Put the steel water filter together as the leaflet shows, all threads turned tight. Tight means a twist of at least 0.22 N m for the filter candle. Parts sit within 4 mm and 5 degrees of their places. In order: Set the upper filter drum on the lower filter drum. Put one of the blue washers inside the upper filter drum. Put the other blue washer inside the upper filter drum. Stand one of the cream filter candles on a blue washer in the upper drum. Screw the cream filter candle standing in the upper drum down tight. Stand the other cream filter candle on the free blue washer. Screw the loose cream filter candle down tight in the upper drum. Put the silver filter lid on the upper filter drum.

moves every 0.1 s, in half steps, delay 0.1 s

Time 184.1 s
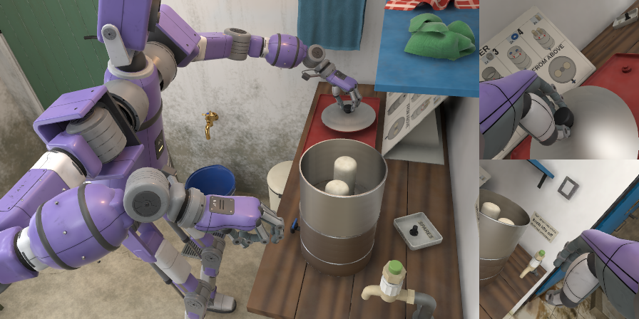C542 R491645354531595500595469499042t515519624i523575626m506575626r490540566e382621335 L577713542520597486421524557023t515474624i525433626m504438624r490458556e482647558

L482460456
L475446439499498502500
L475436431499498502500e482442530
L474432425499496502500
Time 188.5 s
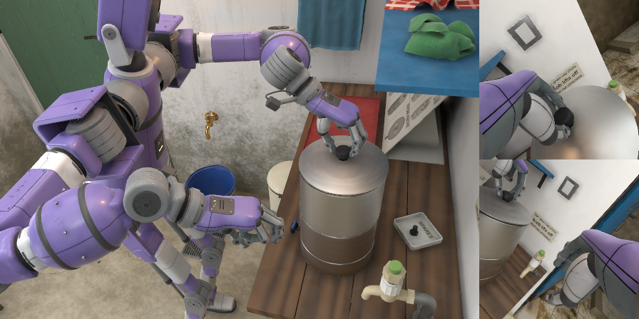C542 R491645354531595500595469499042t515519624i523575626m506575626r490540566e382621335 L540645407516598490412519543023t515474624i524433626m505438625r490457555e514623496

L500506500t501489497i499507498m500504498
Lt500501500i500499500m500499500
Lt500501500i500499500m500499500
L500502500t500501500i500499500m500498500
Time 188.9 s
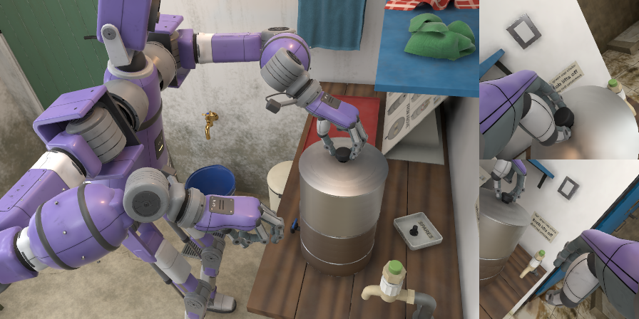C542 R491645354531595500595469499042t515519624i523575626m506575626r490540566e382621335 L540646407516598490412519543027t515476624i524431626m505436625r490457555e514623496

Lt500501500i500498500m500498500
Lt500505500i499495500m500493500r500501502
Lt500510499i499490499m500488500r500501505
Lt500508500i500492499m501489500r500501506
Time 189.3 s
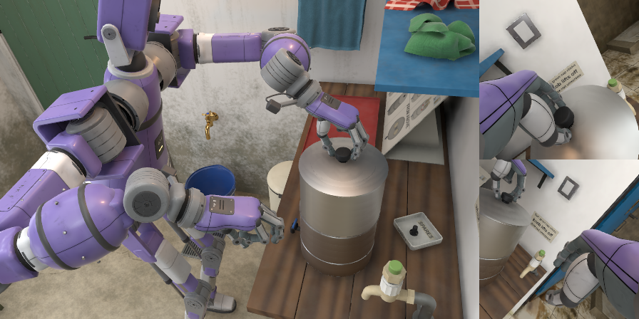C542 R491645354531595500595469499042t515519624i523575626m506575626r490540566e382621335 L540646407516598490412519543035t515479624i524427626m505431625r490457556e514624496

Lt500504500i500496500r500501505
Lr500501505
Li500501500r500501504
Lr500501503
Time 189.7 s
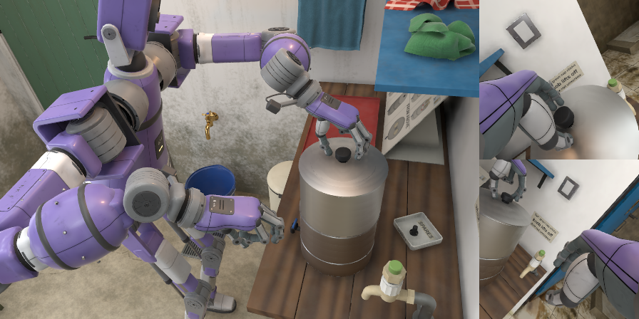C542 R491645354531595500595469499042t515519624i523575626m506575626r490540566e382621335 L540646407516598490412519543049t515485624i524421626m506422625r490459564e514624496

hold
hold
L499492502497500495500
L497484503495500490500
L497480513495500488500t500499500
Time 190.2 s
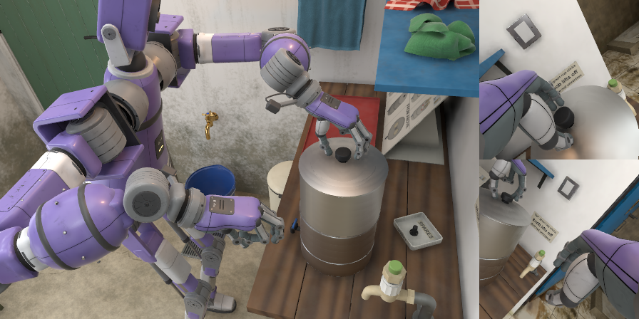C542 R491645354531595500595469499042t515519624i523575626m506575626r490540566e382621335 L540646407517598489412520543048t515485624i524422625m506422625r490460566e514624497

L495480527495500488500
L493482554e500492555
L494484581t500503500i500497500m500497500e496490575
L496486600502498501500t500507500i500492500m500492500e490494592
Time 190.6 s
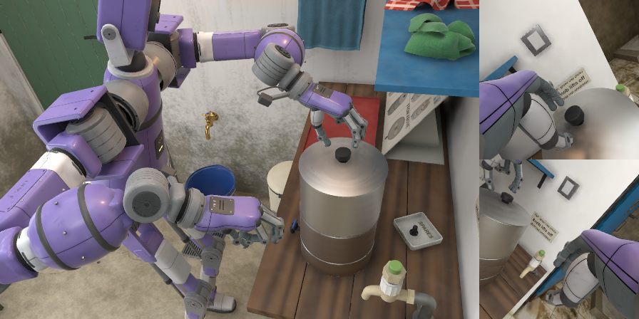C542 R491645354531595500595469499042t515519624i523575626m506575626r490540566e382621335 L539641413525596486414529542048t515485624i524422625m506422625r490460566e514623504

L501494603503498503500i500493500m500493500e483500596
L504498603e476502598
L505498607505500504500e467502603
L505498605e459500597
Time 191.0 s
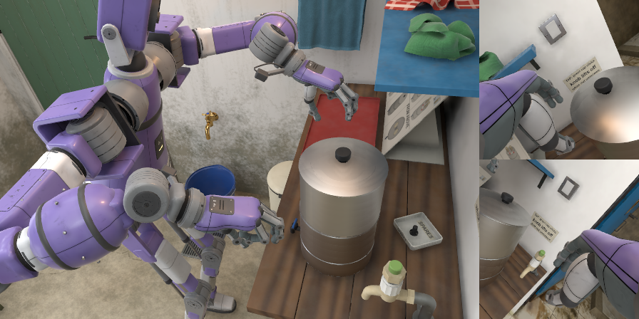C542 R491645354531595500595469499042t515519624i523575626m506575626r490540566e382621335 L539639436525596487413528541062t514491624i524415625m506415625r490460566e511622525

L506498597502500504500e453496592
L506500576502500504500
L504498554503500503500
L502500528
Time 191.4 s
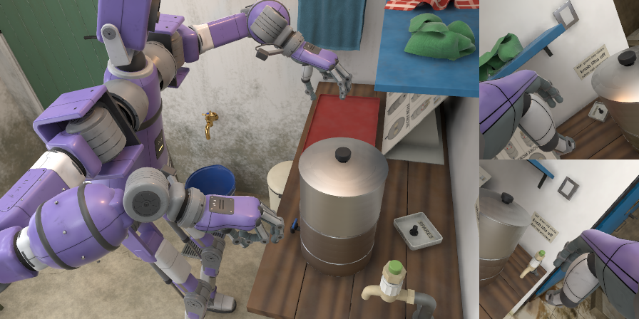C542 R491645354531595500595469499042t515519624i523575626m506575626r490540566e381621335 L540639456523597489413525542062t514492624i524415625m506415625r490460566e501622544

hold
hold
hold
R500500500
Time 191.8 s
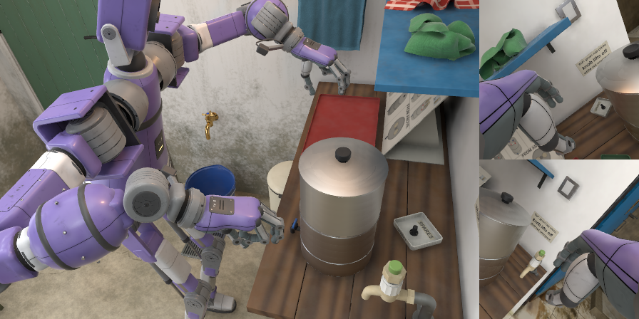C542 R491645354531595500595469499042t515519624i523575626m506575626r490540566e382621335 L540639460522597490413524542062t514492624i524415625m506415625r490460566e499622547

hold
hold
hold
hold
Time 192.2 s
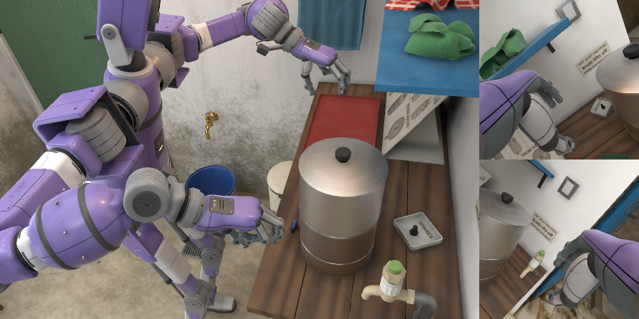C542 R491645354531595500595469499042t515519624i523575626m506575626r490540566e382621335 L540639460522597490413524542062t514492624i524415625m506415625r490460566e499622547

hold
hold
hold
hold
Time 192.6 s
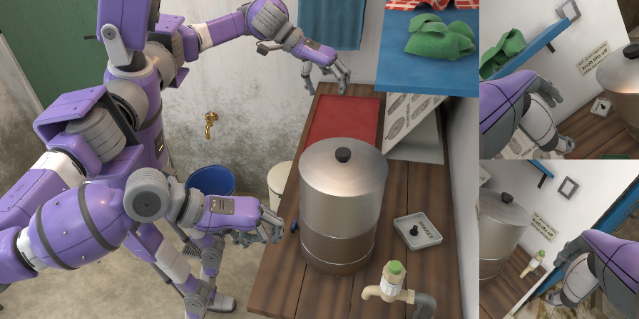C542 R491645354531595500595469499042t515519624i523575626m506575626r490540566e382621335 L540639460522597490413524542062t514492624i524415625m506415625r490460566e499622547

done
